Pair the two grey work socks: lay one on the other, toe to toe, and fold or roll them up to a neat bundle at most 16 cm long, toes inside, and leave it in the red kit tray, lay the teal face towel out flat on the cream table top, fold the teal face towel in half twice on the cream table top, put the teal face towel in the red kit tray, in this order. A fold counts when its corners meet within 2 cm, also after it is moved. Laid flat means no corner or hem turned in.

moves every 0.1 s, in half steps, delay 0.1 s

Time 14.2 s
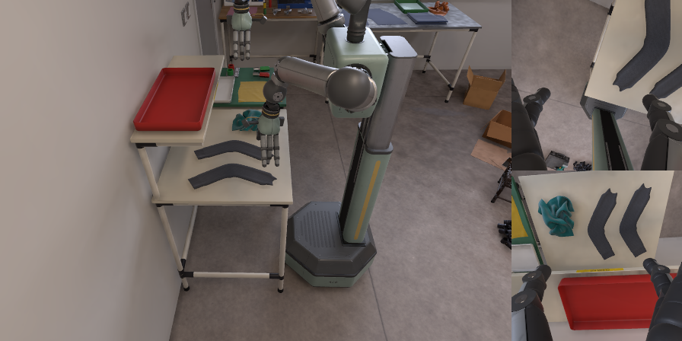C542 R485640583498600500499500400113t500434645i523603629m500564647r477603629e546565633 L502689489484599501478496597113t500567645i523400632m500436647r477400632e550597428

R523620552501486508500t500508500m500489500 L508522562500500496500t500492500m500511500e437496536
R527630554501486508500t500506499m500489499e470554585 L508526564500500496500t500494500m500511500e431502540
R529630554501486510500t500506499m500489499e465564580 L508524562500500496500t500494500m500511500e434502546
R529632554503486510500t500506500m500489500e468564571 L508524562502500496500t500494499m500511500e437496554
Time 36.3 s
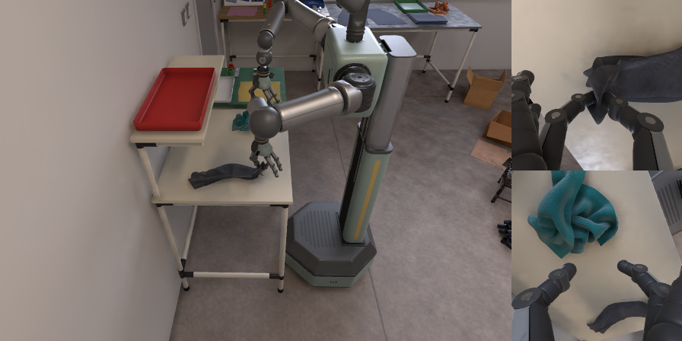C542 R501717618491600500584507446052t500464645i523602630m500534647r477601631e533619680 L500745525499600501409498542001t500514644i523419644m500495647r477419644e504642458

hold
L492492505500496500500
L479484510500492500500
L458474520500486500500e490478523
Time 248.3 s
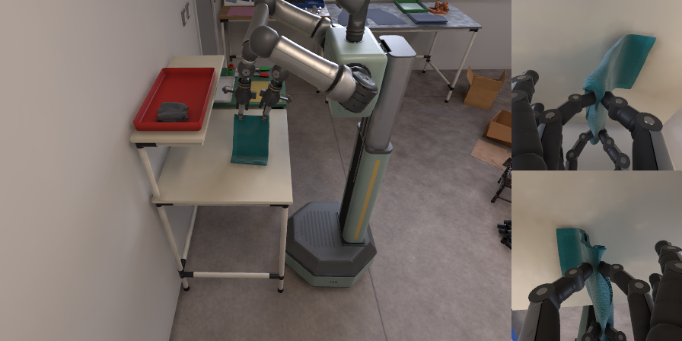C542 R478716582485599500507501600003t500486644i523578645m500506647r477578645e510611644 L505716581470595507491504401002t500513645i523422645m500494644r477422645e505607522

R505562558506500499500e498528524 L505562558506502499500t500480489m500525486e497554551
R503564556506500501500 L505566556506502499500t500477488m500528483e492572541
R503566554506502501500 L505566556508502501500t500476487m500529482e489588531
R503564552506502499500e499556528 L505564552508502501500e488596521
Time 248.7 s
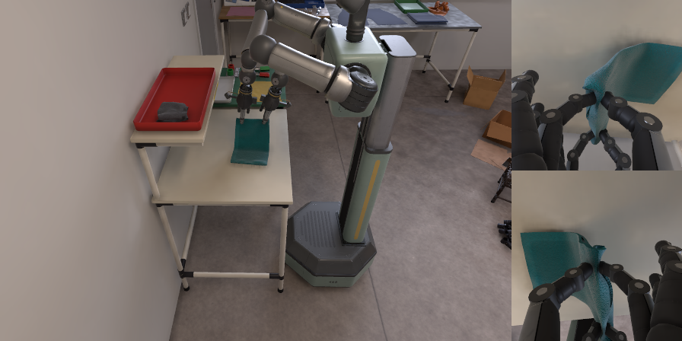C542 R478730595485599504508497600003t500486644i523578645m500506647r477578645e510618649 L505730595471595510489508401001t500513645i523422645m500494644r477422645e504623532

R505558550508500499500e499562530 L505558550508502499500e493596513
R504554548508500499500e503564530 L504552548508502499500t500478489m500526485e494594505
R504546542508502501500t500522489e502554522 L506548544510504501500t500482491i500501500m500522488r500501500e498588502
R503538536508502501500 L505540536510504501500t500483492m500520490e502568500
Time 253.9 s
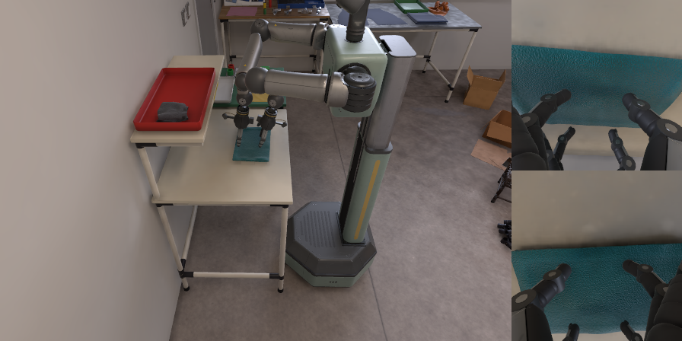C542 R474753587485599501506500600066t500458645i523603629m500541647r477598633e504640643 L501753584470595502493500400066t500543645i523397629m500459647r477397629e500644527

R506516497t500502500m500498500 L504516496t500498500m500502500
Rt500505500m500495500 L502506498502500502500t500495500m500505500
L504502496504502500500
R502500500502500500500t500505500m500495500 L502502496504502500500t500495500m500505500
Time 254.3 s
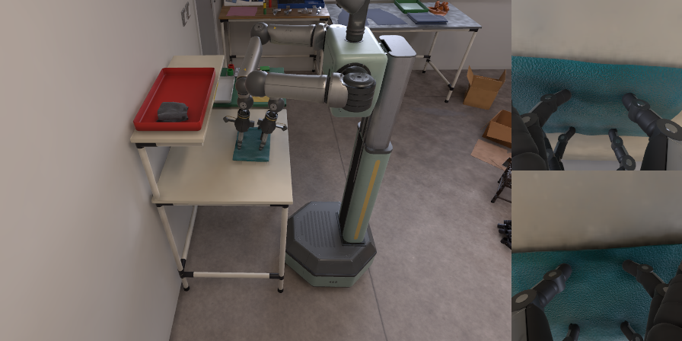C542 R474755587485599501507500600062t500460645i523603629m500539647r477598633e504641642 L501756584470595503492500400063t500541645i523397629m500461646r477397629e500645526

Rt500505500m500495500 L502502496504500500500t500495500m500505500
Rt500505500m500495500 L502502498504500500500t500495500m500505500
R502500498t500505500m500495500 L502502498504502500500t500495500m500505500
R502500498502500500500t500505500m500495500 L502502498506502499500t500495500m500505500
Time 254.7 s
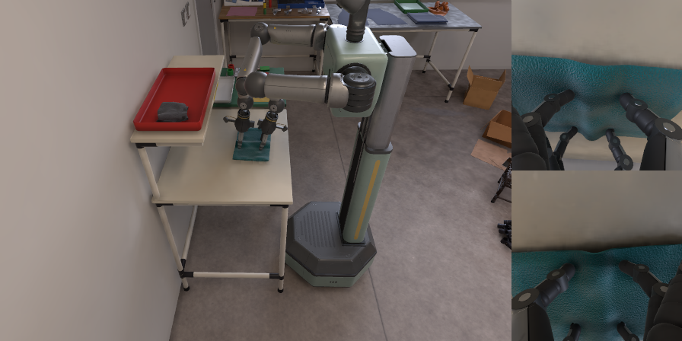C542 R474756587485599502507499600053t500464645i523603629m500535647r477598633e504641642 L501756583470595505491503400055t500538645i523397629m500465647r477397629e499645524

Rt500505500m500495500 Lt500495500m500505500
Rt500505500m500495500 L502502498506502499500t500495500m500505500
R502500500502502500500t500505500m500495500 L502504500506502499500t500495500m500505500
Rt500505500m500495500 L500504500506500499500t500495500m500505500
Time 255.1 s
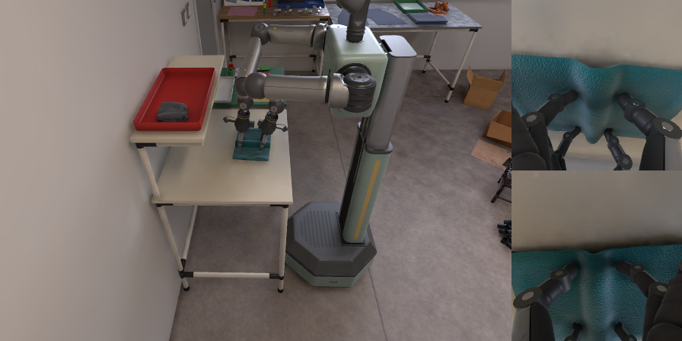C542 R474756587485599503508498600044t500468645i523603629m500530647r477598633e504641641 L501755583470595509490506401048t500535645i523397629m500470647r477397629e498645522

R502500500502500500500t500505500m500495500 L502504500506500497500t500495500m500505500
Rt500505500m500495500 L502504500506502497500m500505500
R500500500502500500500t500505500m500495500 L502504500506502499500t500495500m500505500
Rt500505500m500495500 Lm500505500
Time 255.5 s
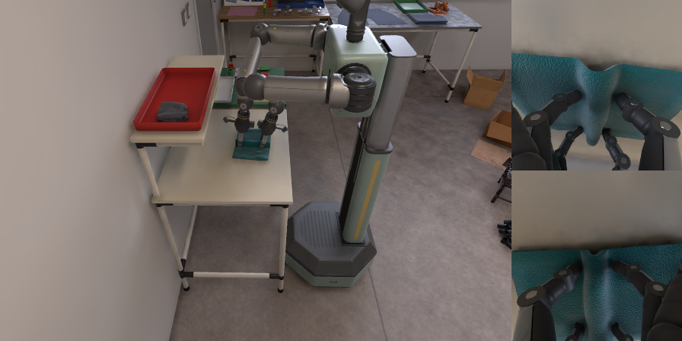C542 R474756587485599504508497600035t500473645i523603629m500525647r477598633e503641640 L501755583471595511489508401040t500532645i523397629m500475647r477397629e498645520

R502500500t500505500m500495500 Lt500496500m500505500
Rt500505500m500495500 Lt500496500m500505500
Rt500505500m500495500 Lt500496501m500505500
Rt500504500m500495500 Lm500506500
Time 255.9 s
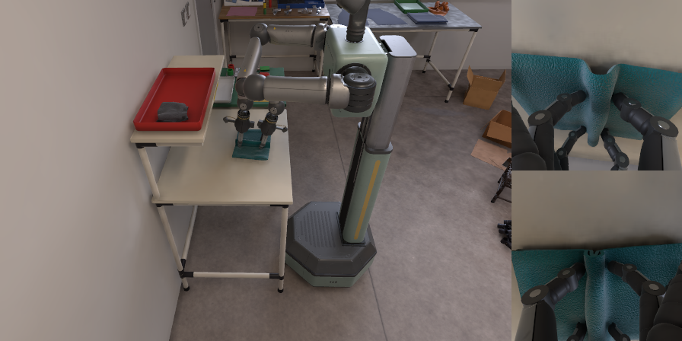C542 R474755587485599504508497600024t500478645i523603629m500520647r477598633e503641640 L501755583470595512489509401032t500529644i523397629m500480647r477397629e498645519

Rt500504500m500495500 Lt500496501m500506500
Rt500504500m500495500 Lt500495500m500506500
Rt500504500m500494500 Lt500495500m500506500
Rt500505500m500494500 Lt500495500m500506500
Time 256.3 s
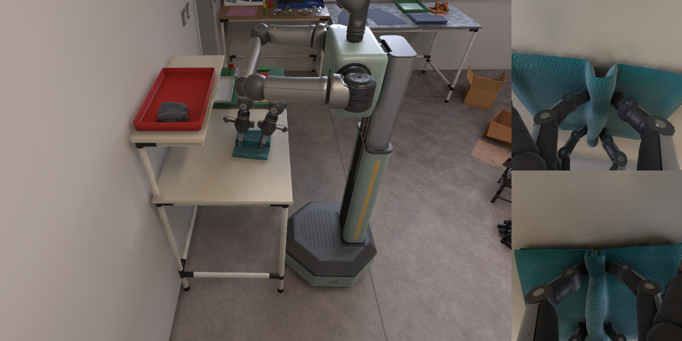C542 R474755587485599504508497600016t500482645i523603629m500515647r477598633e503641640 L501755583470595512489509401023t500526645i523397629m500486647r477397629e498645519

Rt500505500m500494499 Lt500495500m500507499
Rt500505500m500493499 Lt500495500m500507499
Rt500506500m500493499 Lt500499500m500507499
Rt500502499m500496498 Lm500507499
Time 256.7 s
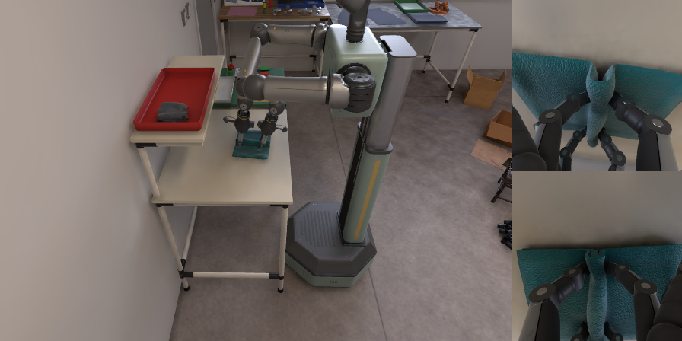C542 R474755587485599504508497600011t500484646i523603629m500513648r477598633e503641640 L501755583470595512489509401015t500523645i523397629m500491648r477397629e498645519

Rt500513495i500498502m500481491r500503497 Lt500497500m500505498
Rt500522490i500495504m500468482r500500499 Lt500487496i500504503m500519490r500504503
Rt500527486i500492506m500462476r500497502 Lt500478491i500506505m500531480r500506505
Ri500493505r500496503 Lt500474488i500506505m500535475r500506505
Ri500494505r500497502 Lt500477490i500506505m500533478r500506505
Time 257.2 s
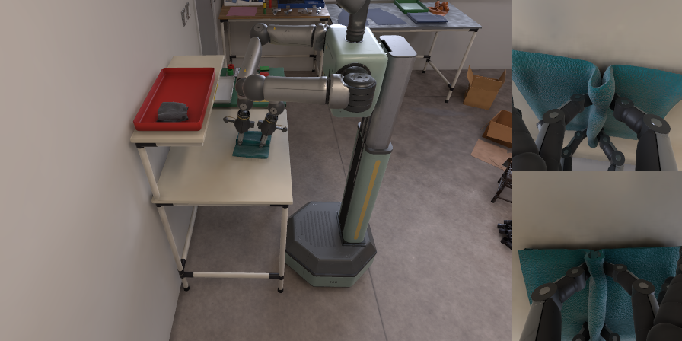C542 R474756587485599504508497600005t500487645i523595635m500510646r477592638e503641640 L501756583470595512489509401006t500519643i523402633m500496645r477402633e498645519

Rt500524487i500493504r500498501 Li500506505m500532478r500506505
Ri500493504 Li500507505r500507505
Ri500493504r500501499 Li500507504r500507504
Ri500493504 Li500507504r500507504
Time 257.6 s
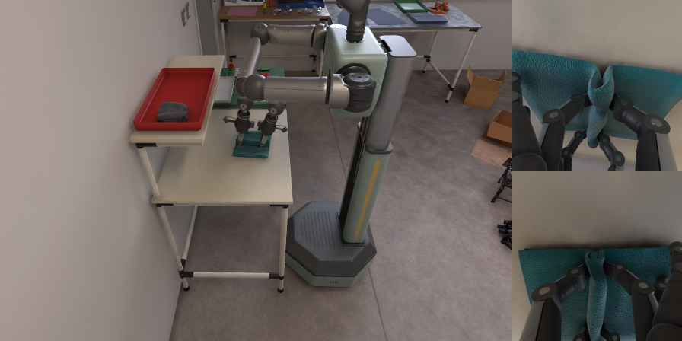C542 R474755587485599504508497600005t500487645i523588640m500510646r477585642e503641640 L501756583470595512489509401006t500519643i523410639m500496645r477410639e498645519

Ri500493504 L504500498i500507504r500507504
R504494498i500493504 L506496497i500507504r500507504
R506486495i500494503 L508488495i500507504r500507504
R508474495 L511476493i500506503r500506503e495480494
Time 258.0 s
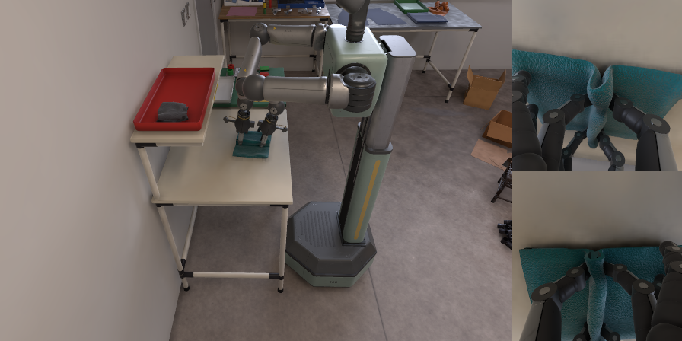C542 R475754586485599504508497600005t500487645i523580644m500510646r477584643e503640640 L501755583471595512489510401006t500519643i523418643m500496645r477418643e497645519

R511466493 L513466491e495472494
R513462493 L515462491i500503501r500503501
R513466493 L513466491
R509474493 L509476493
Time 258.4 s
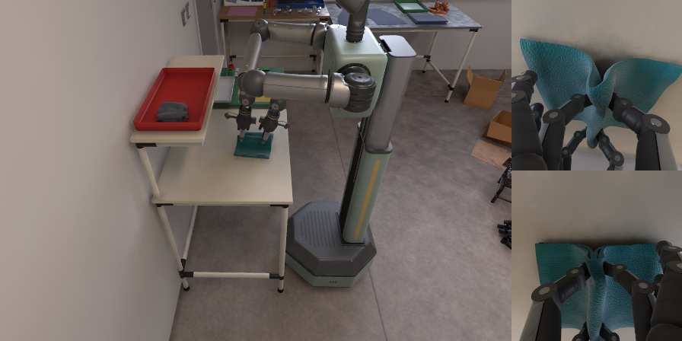C542 R477747585485599504508497600005t500487645i523578645m500510646r477584643e504636641 L504747581471595513489510401006t500519643i523422645m500496645r477422645e497639517

R506484495 L506484497
L504492498
hold
hold
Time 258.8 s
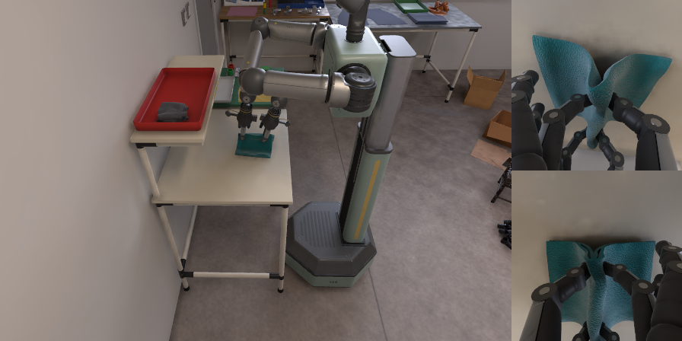C542 R478745585485599504508497600005t500487645i523578645m500510646r477584643e504635641 L504745581471595513489510401006t500519643i523423645m500496645r477423645e497638517

R502498498
hold
R500496496 L504498496
R499492490496498500500 L503492492498498500500
R500484480490498501500 L503484484
R501474468484496501500 L501474472494496499500
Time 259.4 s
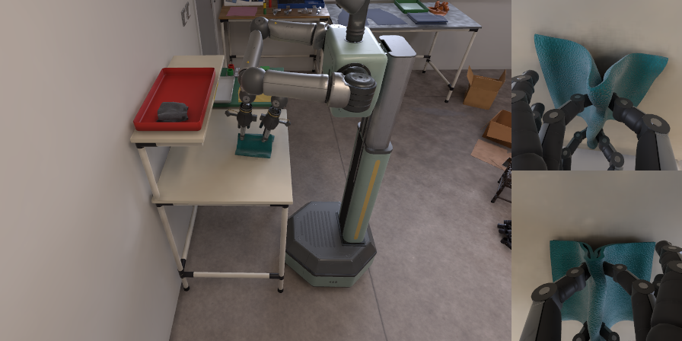C542 R478744583485599501507500600005t500487645i523578645m500509646r477584643e504634642 L504744580471595512490509401006t500519643i523423645m500496645r477423645e497637516

R500464456476494502500 L500464460490494499500
R499452446468492503500 L500450452486492499500e503450492
R499444444462490501500 L501442448480492498500e511430505
R499442450458490502500 L500442456474490498500e523410530
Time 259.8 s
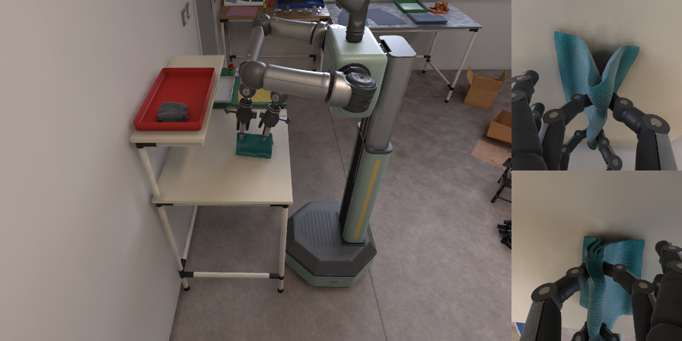C542 R477734571484596479501522598004t500487645i523578645m500509646r477584643e508633651 L504734569472596500495499400006t500519644i523423645m500496645r477423645e498626515

R501450466458492502500 L499450470470490499500e533418553
R501466488464494501500m500465478 L501466490472490501500e532450561
R503490512474494502500 L503490512480494500500e528482562
R501514532 L503516532m500531479e519508556
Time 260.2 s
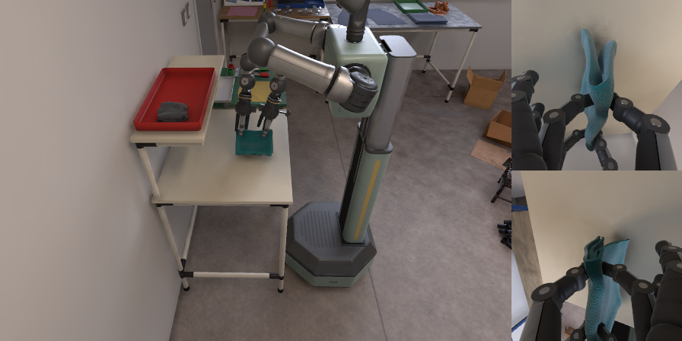C542 R477727568484588455496545589004t500487645i523578645m500509646r477584643e515637664 L504727567473594481501480402006t500520644i523423645m500496645r477423645e505614527

R502532548500500500500 L504532548502500500500e510528545
R503536558508502499500 L505538558510502499500e505534534
R506538566516502499500 L506538566516504499500e500542524
R504536570522504498500 L506538570522506500500e486554499
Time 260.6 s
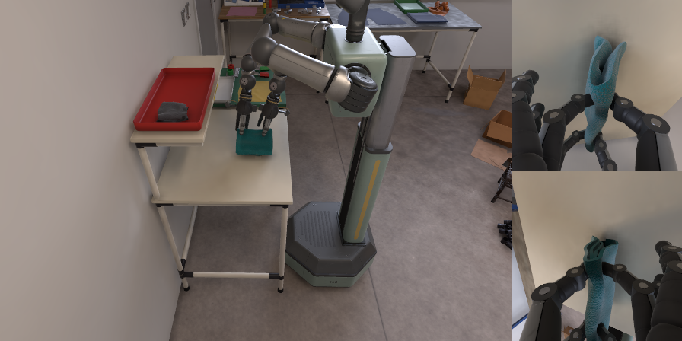C542 R478735580484590459497541591004t500487645i523578645m500509646r477584643e520639670 L504735579473595485500485401006t500519644i523423645m500496645r477423645e506621536

R504538568528504499500 L506538570528508499500e481564488
R504540566534506499500 L506540568534510499500e475572470
R502538562538506499500 L506542564536510501500e477574464
R501538558540506498500e468492455 L505542560536510501500m500532478e478570462
